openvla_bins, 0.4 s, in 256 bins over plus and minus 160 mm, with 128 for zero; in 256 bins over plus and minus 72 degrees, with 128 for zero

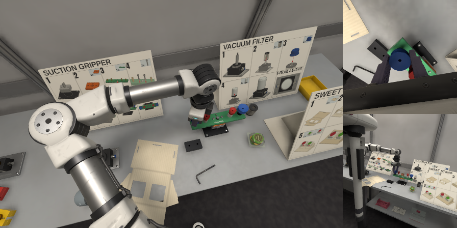R 96 19 601, 3 49 87, 30 -83 46, 38. Base. Camera 655, -4 -49 -87

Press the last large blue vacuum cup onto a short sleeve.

128 128 128 128 128 128 114 128 128 128
